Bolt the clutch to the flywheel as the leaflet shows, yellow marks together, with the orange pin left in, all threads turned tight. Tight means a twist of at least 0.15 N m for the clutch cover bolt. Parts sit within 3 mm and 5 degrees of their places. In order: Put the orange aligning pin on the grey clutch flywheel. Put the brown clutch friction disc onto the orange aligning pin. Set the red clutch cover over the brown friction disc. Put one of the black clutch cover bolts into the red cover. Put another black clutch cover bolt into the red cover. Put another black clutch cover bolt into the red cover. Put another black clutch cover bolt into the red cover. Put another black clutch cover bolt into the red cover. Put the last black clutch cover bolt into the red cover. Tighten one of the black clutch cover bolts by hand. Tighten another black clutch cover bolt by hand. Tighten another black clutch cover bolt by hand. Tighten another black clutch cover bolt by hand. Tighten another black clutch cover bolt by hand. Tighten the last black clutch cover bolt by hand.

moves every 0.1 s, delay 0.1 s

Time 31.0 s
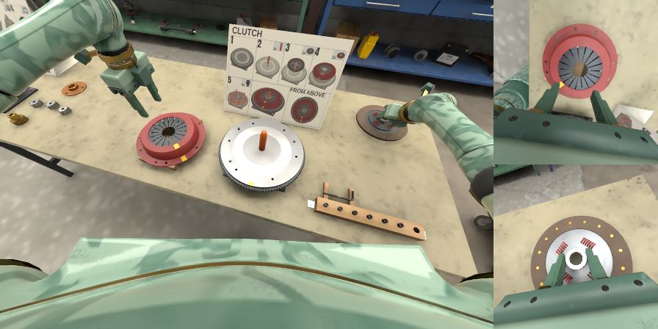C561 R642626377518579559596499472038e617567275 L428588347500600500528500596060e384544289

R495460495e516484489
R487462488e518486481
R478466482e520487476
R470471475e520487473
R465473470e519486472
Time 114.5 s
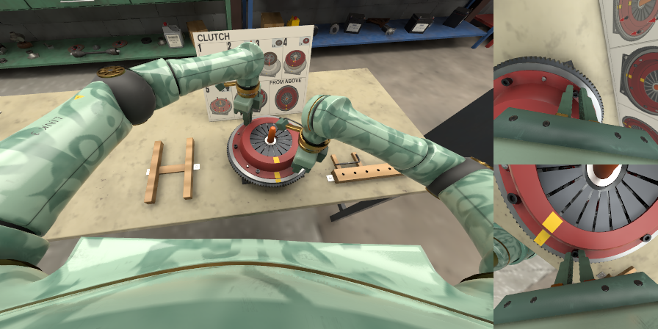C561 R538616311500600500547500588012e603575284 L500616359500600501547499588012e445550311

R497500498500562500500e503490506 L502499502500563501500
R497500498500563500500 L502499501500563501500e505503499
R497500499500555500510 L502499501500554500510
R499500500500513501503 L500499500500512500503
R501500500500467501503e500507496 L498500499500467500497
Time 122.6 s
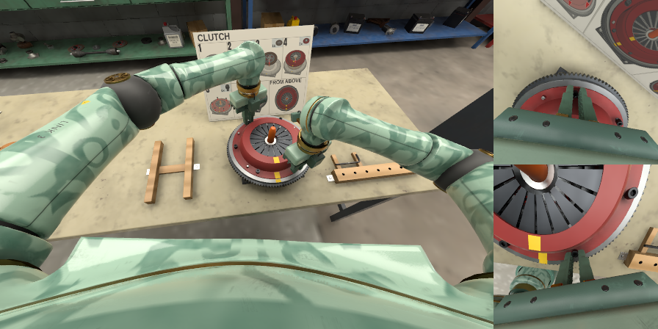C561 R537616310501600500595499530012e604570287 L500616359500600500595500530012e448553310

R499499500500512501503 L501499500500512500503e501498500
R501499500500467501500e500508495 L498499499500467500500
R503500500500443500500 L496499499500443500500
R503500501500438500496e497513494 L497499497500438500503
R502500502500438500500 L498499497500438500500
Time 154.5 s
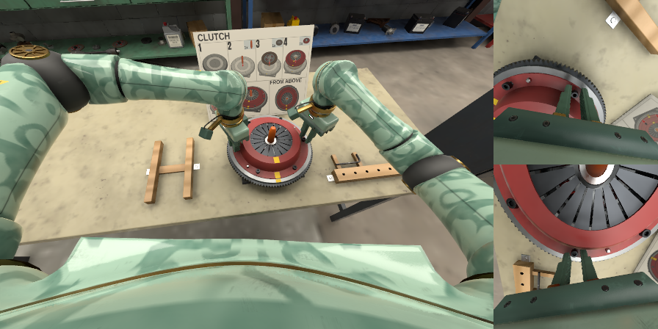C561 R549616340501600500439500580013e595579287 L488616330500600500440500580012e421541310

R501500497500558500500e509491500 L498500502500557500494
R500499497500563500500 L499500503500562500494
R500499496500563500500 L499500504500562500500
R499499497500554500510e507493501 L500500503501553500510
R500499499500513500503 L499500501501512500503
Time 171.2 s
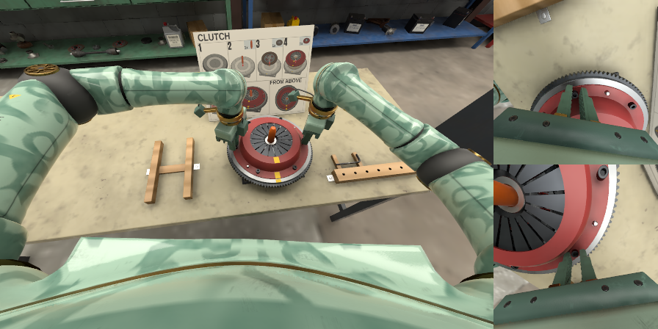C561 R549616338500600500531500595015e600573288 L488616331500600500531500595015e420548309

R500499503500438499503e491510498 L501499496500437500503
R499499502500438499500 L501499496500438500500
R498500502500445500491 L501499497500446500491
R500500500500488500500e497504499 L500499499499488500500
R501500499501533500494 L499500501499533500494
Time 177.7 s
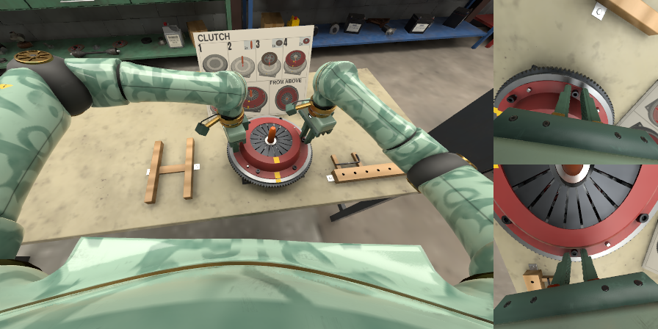C561 R549616340500600500466500594020e597577288 L488616330500600500466500594019e421544310

hold
R499500500
hold
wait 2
R500499501500475500500e496506499 L500499498500475500500
R500499502500458499490 L500499497500458500491
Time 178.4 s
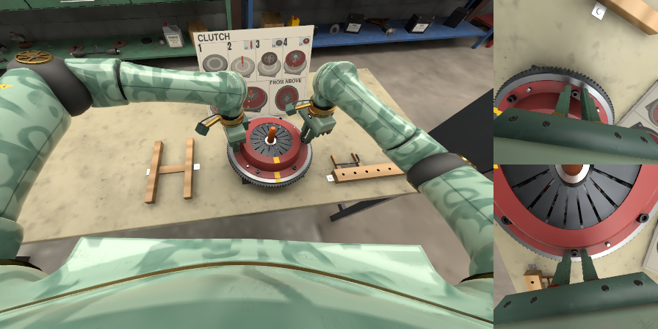C561 R549616340500600500466500594020e597577288 L488616330500600500466500594019e421544310

R501499500500488500500 L499499499500488500500
R501499498501533500487e506495500 L498500501500533500494
R501499497501557500500 L498500502500557500494
R500499496500562500500e508491501 L499500503500562500494
R499499496500563501500e507491501 L500500503500563500495
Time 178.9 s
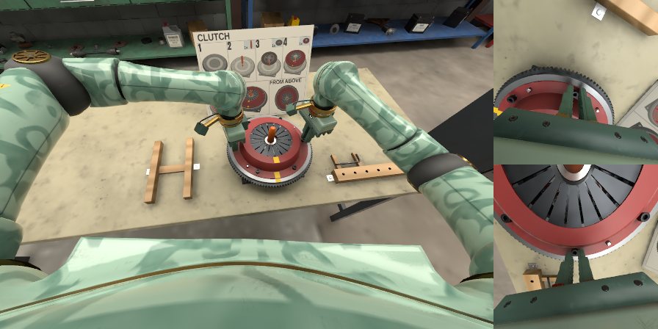C561 R550616339500600500476500597011e597576288 L488616330500600500477500597011e420544310

R499499497500554501510e506492501 L500500503501554500504
R499499499500513501504 L500500501501512500500
R500499502500467500500 L499500498500466500505
R500499503500443499505e493509499 L500499496500443500500
R500499503500437499504 L501499496500438500500
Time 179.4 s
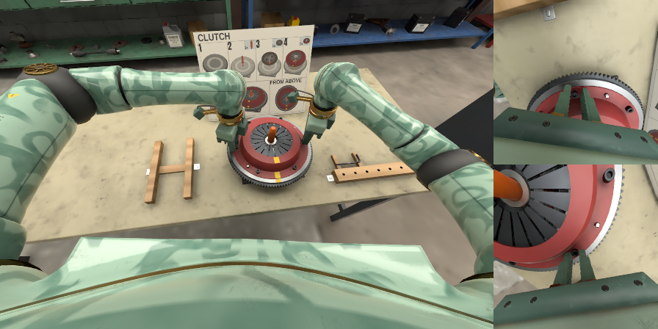C561 R550616339500600500510500600015e598575288 L488616331500600500510500600020e420546309

R499500502500438500500e490511498 L501499496499438500500
R499500502500446500491 L501499496499446499490
R500500500500488500500 L500499499500488500500
R501500498500534500494e505496501 L499500502500534500482
R501500497500558500494 L499500503500557500500
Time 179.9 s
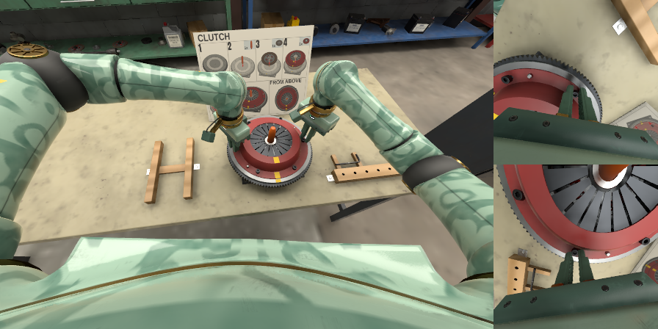C561 R549616340500600500440500580012e596578288 L488616330500600500441500580012e421542310

R500500496500562500495 L500500503500562500500
R499500496500562500500e507490501 L500500504501563500500
R497500496500554501510e504494501 L501500503501554500510
R496500500500512501503 L501500501500512499504
R500500502500467500497 L500500498500467499507
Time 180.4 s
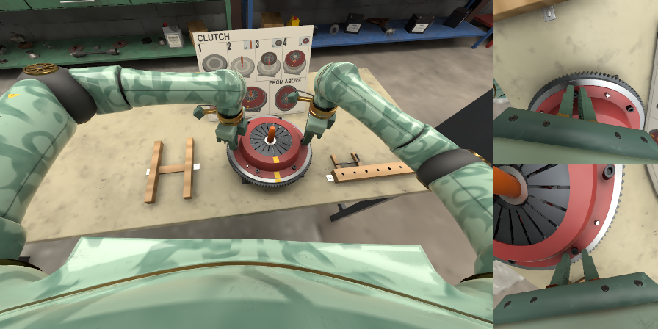C561 R550616338501600500539499592022e599573288 L488616332500600500539500592012e420548309

R501499503500443500500e493509498 L500499496500443500500
R500499503500438500500 L500499496500438500500
R499500503500438499500 L501499496500438500500
R498499502500447499491e491510499 L501500497500447500491
R500500500500488500500 L500499499500488500500
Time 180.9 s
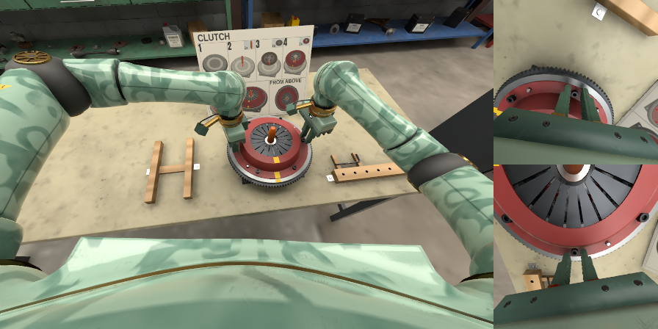C561 R549616340500600500455500589019e596577288 L488616330500600500455500589019e420543310

R501500498500533500482 L499499501500532500485
R501500497501557500500e509491501 L499499503500557500500
R500500496501562500500 L499499503500562500500
R498500496500563501500 L500499503500562500500
R497500496500555501503e505492501 L501499503500554500510
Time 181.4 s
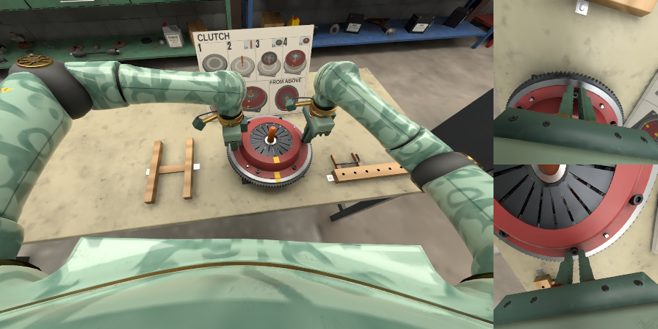C561 R550616339501600501498499600012e598575288 L488616331500600500499500600011e420546310

R496499500500513501500e499501500 L501499501500512500504
R496499503500468501506e494507499 L500499498500467500504
R500500503500444500500e493509498 L499500496500443500500
R500499502500441500497 L501499496500441500500
R499500501500453500500 L502500497500454500497
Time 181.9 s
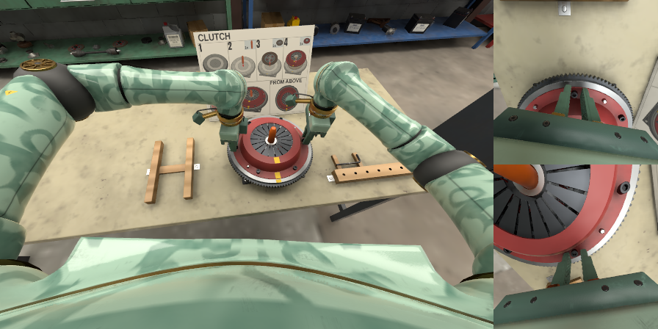C561 R550616339500600500499500600020e598575288 L488616331500600500499500600019e420546309

R497500501500469500500 L502500499500470500500
R498500500500485499500 L501499500500485499500
hold
hold
hold
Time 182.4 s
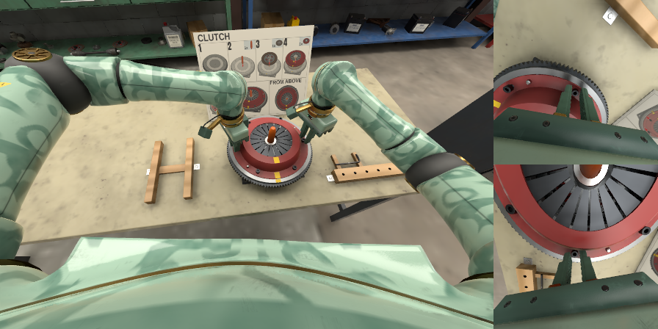C561 R549616340501600500451500587017e596577288 L489616330501600500451500587016e421543310

hold
hold
R500499499500501501483 L500500499500500501484
L500500499500501501500
R501500499500505500500 L500500500500505500500
R501500500501508500500e500502499 L500500500500508500500
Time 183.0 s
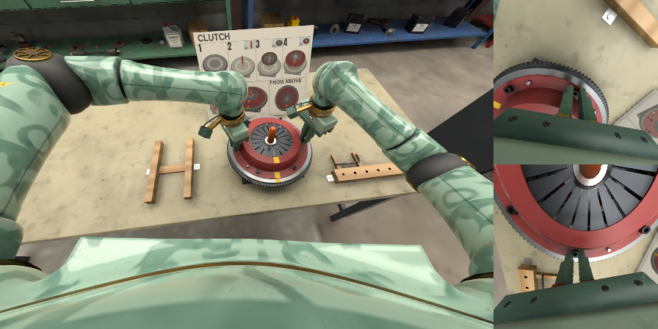C561 R549616340500600500453500588011e596577288 L489616330500600500453500588011e421543310

R500500500501506500500 L500500500500507500500
hold
R500500500
hold
R500500500500501500500 L500500500500501500500
R500500500500507500500 L500500500500506500500
R500500500500512500500 L500500500500512500500
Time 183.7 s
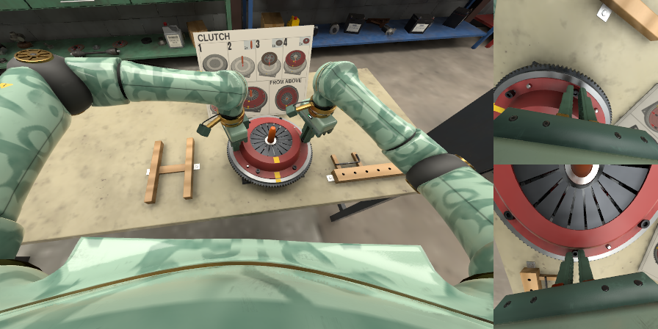C561 R549616340500600500460500592011e597577288 L489616331500600500460500592011e421543310

R500500499500515500500 L500500501500515500500
R500500499500515500500 L500500501500515500500
R500500500500510500500 L500500500501510500500
R500500500 L499500500
R500500500500502500500 L499500500500501500500
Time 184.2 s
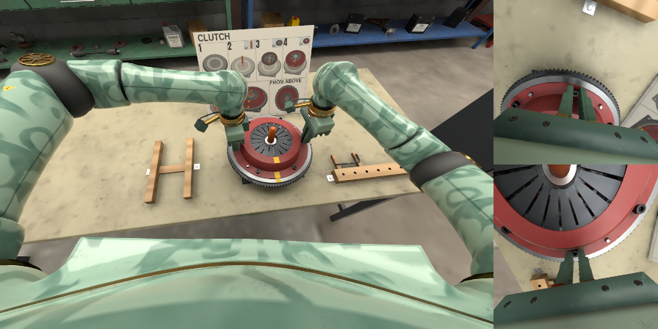C561 R549616339500600500479500598011e597576288 L489616331500600500480500598011e421545310

hold
hold
L499500500500507500500
L499500501500513500500
L499500501500516501500
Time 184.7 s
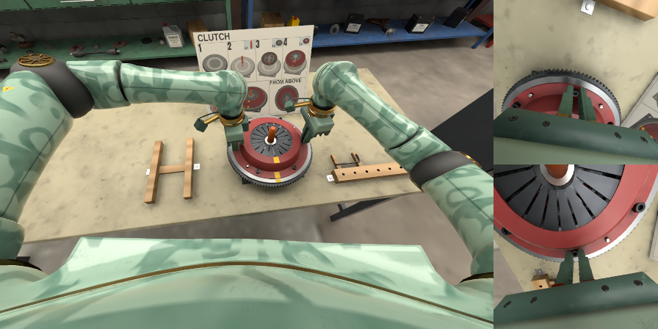C561 R549616339500600500481500598011e597576288 L489616331500600500483500599012e420545310

L499500501500515501500
L500500501501510500500
hold
L500500500500501500500
hold
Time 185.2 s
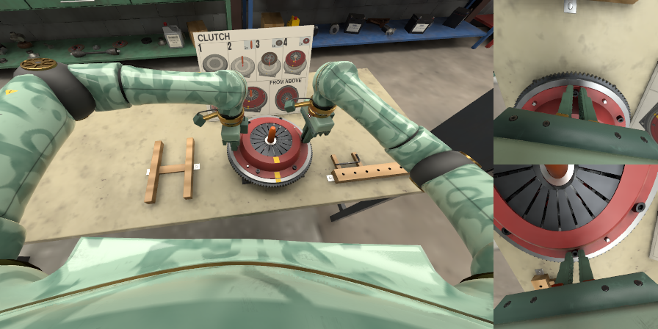C561 R549616339500600500481500598011e597576288 L488616331500600500503500600012e420546310

hold
L500500501500507500500
L500500501500515500500
L500500501501518500500
L500500501501518500500
L500500501500518500500
